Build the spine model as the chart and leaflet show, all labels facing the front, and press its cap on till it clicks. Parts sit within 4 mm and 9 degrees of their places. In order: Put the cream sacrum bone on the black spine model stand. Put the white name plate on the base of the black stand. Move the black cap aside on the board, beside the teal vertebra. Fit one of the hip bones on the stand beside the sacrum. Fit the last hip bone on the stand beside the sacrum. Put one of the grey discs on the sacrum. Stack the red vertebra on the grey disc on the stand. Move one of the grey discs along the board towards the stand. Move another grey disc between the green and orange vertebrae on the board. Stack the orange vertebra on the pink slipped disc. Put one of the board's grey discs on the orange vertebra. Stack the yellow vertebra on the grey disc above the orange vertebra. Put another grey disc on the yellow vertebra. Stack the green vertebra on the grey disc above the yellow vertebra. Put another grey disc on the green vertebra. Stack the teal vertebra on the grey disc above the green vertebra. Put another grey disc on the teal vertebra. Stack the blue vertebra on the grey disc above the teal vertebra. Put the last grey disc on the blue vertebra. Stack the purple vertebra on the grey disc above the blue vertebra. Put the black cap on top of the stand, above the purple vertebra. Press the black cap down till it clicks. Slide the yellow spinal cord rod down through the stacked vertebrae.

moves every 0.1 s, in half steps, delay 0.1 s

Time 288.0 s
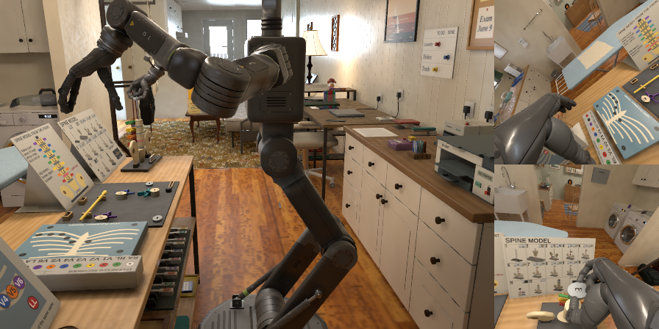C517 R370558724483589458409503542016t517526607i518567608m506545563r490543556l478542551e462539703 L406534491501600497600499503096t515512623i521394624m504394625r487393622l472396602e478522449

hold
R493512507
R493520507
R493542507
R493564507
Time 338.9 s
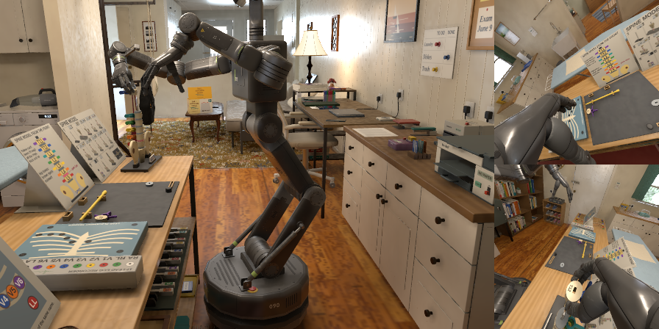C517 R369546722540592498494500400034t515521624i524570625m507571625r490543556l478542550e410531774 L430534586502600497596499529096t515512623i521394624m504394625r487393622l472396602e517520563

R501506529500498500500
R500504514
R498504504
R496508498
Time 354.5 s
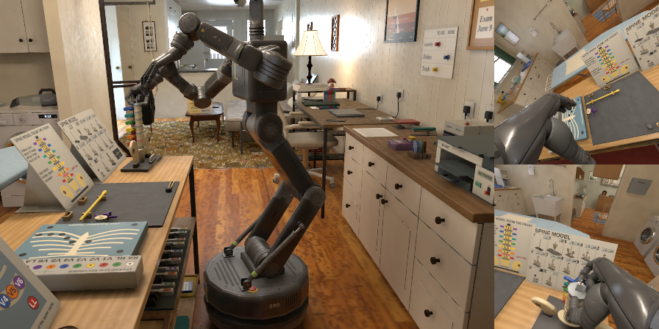C517 R370565724495588453400498508015t517526607i517566608m506545563r490543556l478542550e437563795 L430534586502600497596499529096t515512623i521394624m504394625r487393622l472396602e516520563

Rt500498500i500502500
Rt500497500i500502500
Rt500496500i500503499
Rt499494500i499507500m500499504r500498504l500499503
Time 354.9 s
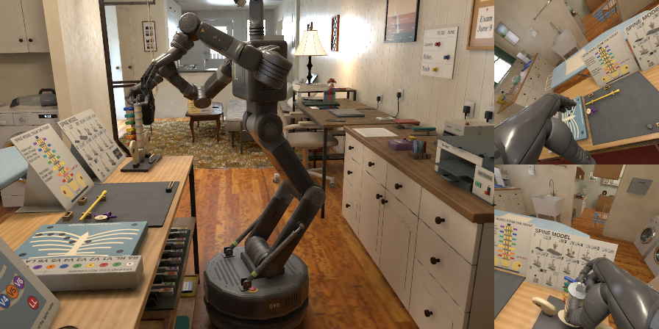C517 R370565723495588453400498508019t517523607i517569608m506545563r490543556l478542550e437563795 L430534586502600497596499529096t515512623i521394624m504394625r487393622l472396602e516520563

Ri499506500m500498507r500499503
Rm500499509r500498507l501498506
Rr500500504l501499503
R496502498m500501504r500500504
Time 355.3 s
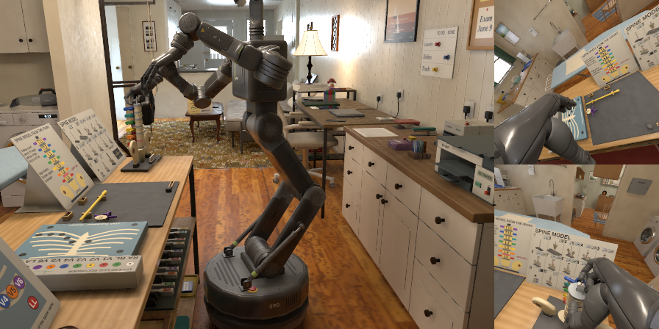C517 R370565724495588453400498508026t516518607i516575608m506543572r490541562l479539556e437563795 L430534586502600497596499529096t515512623i521394624m504394625r487393622l472396602e516520563

R496498498t500501500m500500502r500500502l500500502
R498490497m500500502r500500502
R498482497r500500502
R498480497l500500502
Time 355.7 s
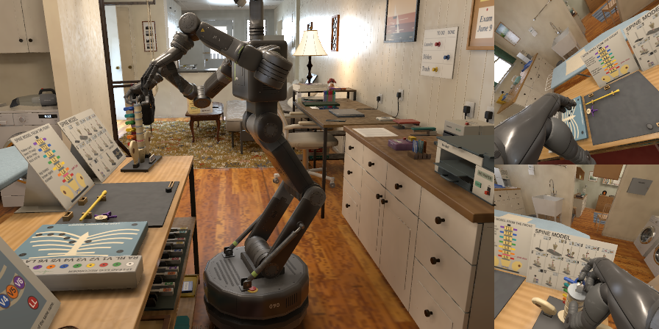C517 R370562724495588453400499508026t516519607i516575608m506543574r490542564l478539558e436562795 L430534586502600497596499529096t515512623i521394624m504394625r487393622l472396602e516520563

R496482498r500499501
R498488497l501500501
Rr500499501l501500501
hold
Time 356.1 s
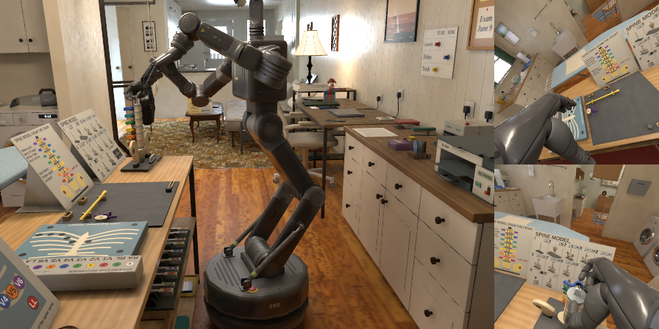C517 R370559724495588453400498508025t516519607i516575608m506543574r490541565l479539559e434561794 L430534586502600497596499529096t515512623i521394624m504394625r487393622l472396602e516520563

hold
Rt500499501i500501502m500500501
Rt501495508i500507510m499501511
Rt503485515i501519516m498514534
Rt499475515i505526514m499544547
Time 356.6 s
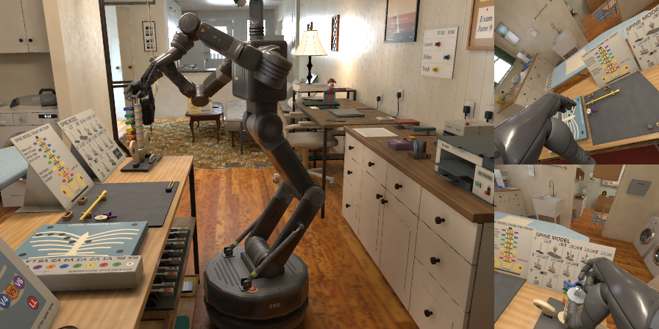C517 R370559724495588453400498508044t518510619i516589622m505548597r490540566l479539560e434561794 L430534586502600497596499529096t515512623i521394624m504394625r487393622l472396602e516520563

Rt499475508i506519507m501558538
R497504492t500484502i506508501m500546519
Rt499494500i504503499m501524502
Rt499497499m501510499
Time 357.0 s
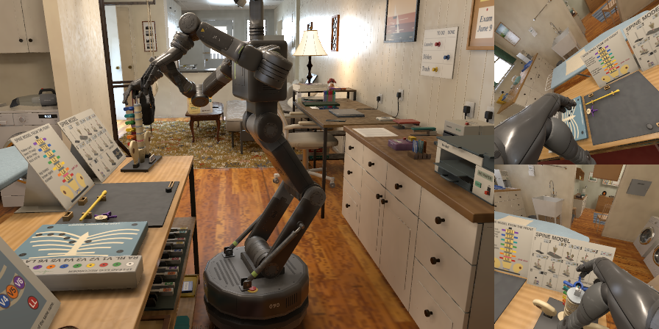C517 R370559724495588453400498508096t517489623i523601626m505600625r490540566l479539560e434561794 L430534586502600497596499529096t515512623i521394624m504394625r487393622l472396602e516520563

hold
hold
hold
hold
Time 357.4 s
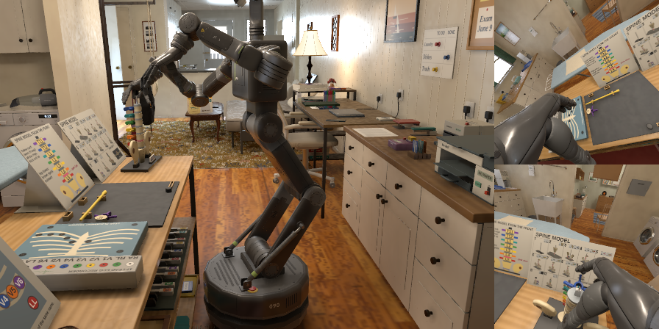C517 R370559724495588453400498508096t515487622i524601626m506606625r490540566l479539560e434561794 L430534586502600497596499529096t515512623i521394624m504394625r487393622l472396602e516520563

R496494498
R497486499
R499480503
R502478499
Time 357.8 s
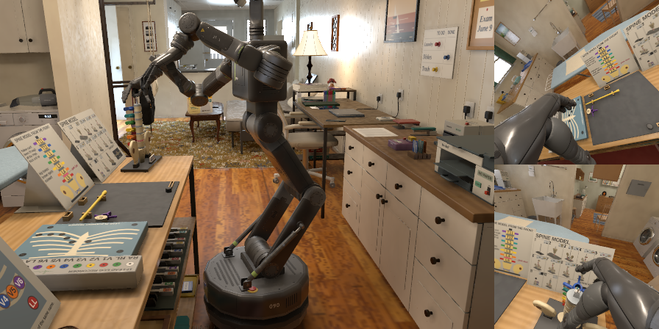C517 R371556725495588453400498508096t515488623i524601626m506606625r490540566l479539560e433560794 L430534586502600497596499529096t515512623i521394624m504394625r487393622l472396602e516520563

R504480463
R506490421t500507502i500500499m500496501
R506508389499502498500t500512502i500495500m500490501
R507526376t500515501i500492499m500487500
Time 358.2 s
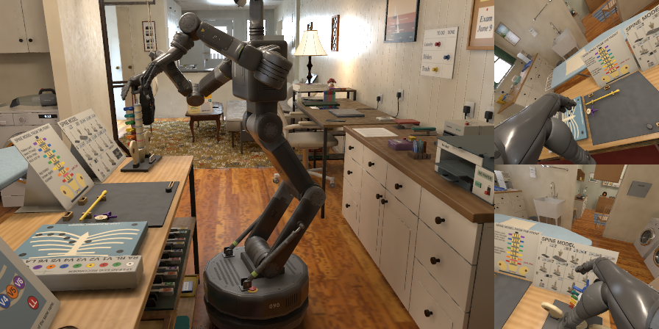C517 R373554708495588453400499509088t515495624i523595627m506599626r490540566l479539560e427560783 L430534586502600497596499529096t515512623i521394624m504394625r487393622l472396602e516520563

R508550378m500489500e493526441
R509570387500502500500t500505499m500489500
R509584394500504500500t499503498i500495499m500488500
R508590399t500508500i500489500m500489500
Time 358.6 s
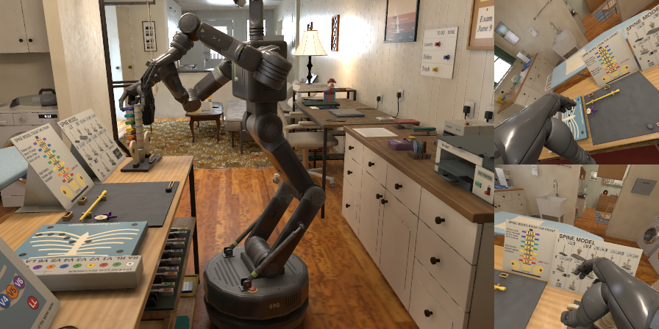C517 R375567687495588453401499510070t515504624i523591625m506587625r490540566l479539560e425567766 L430534586502600497596499529096t515512623i521394624m504394625r487393622l472396602e516521563

R505580409499502498500t500510500i500488500m500495500
R505570419t500505500i500495500m500497500
R502548440500502500500t500503500i500497500
R500532461m500497500
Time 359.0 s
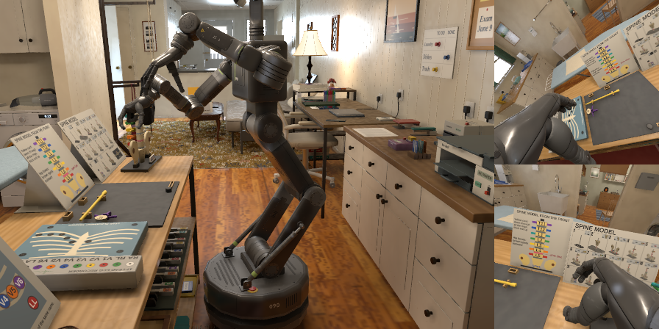C517 R376581670495588453401500511054t515512624i523581625m506580625r490540566l479539560e429572754 L430534586502600497596499529096t515512623i521394624m504394625r487393622l472396602e516521563

R500518478t500506500i500496500m500496499r500500498l500500498e506506513
R499512488t500501500i500499500m500499500r500499500l500499500
Rm500502500r500500501
Rr500500501l500500501
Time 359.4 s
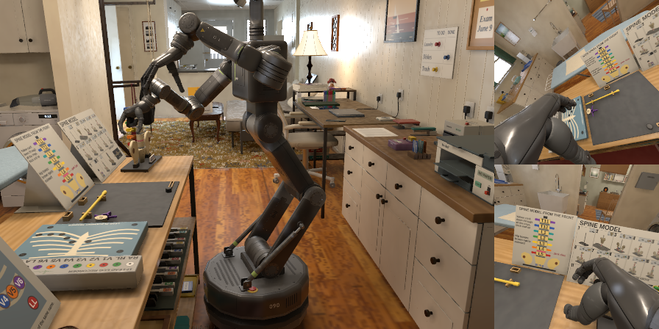C517 R376583668494588453401500512049t515515624i523579625m506578625r490540566l479538559e429572752 L430534587502600497596499529096t515512623i521394624m504394625r487393622l472396602e516521563

Ri500501500
hold
hold
B501505500
B504513500
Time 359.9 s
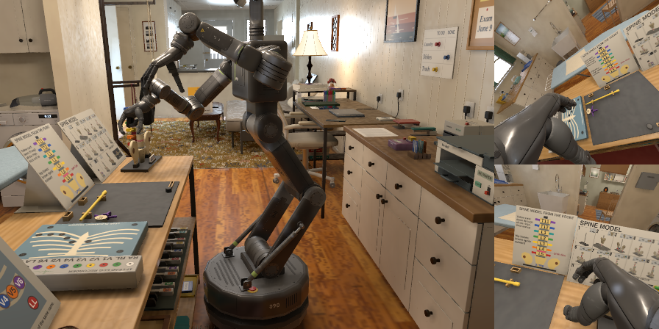C517 R377583667494588453401500512051t515514624i523579625m506580625r490540566l478539560e429572752 L430534586502600496596499529096t515512623i521394624m504394625r487393622l472396602e516521563

B506522500
B509530500
B511538500
B513545500
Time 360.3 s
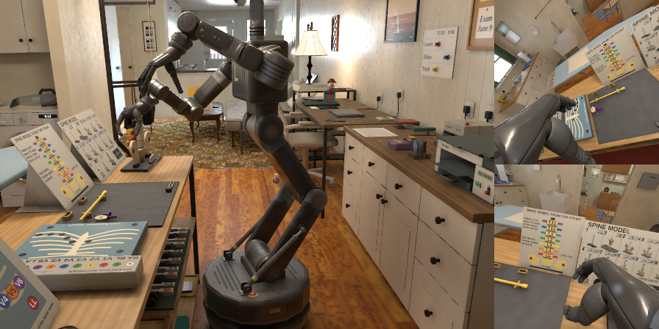C517 R377583654494588453401500512051t515514624i523579625m506580625r490540566l478539560e429572738 L430534572502600497596499529096t515512623i521394624m504394625r487393622l472396602e517521550

B514551500
B515555500
B516558500
B517559500
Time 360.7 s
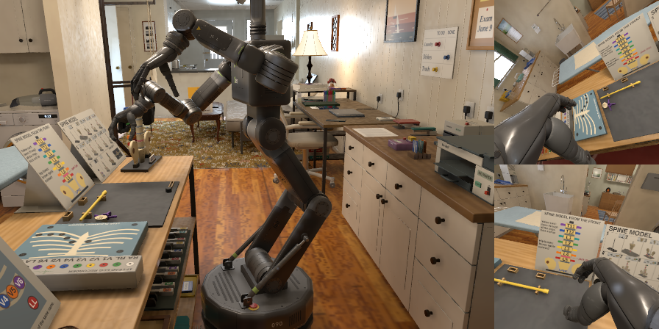C517 R377583629494588453401500512051t515514624i523579625m506580625r490540566l478539560e429572713 L431534548502600497596499529096t515512623i521394624m504394625r487393622l472396602e517521525

B517559500
B516558499
B515556500
B515555503
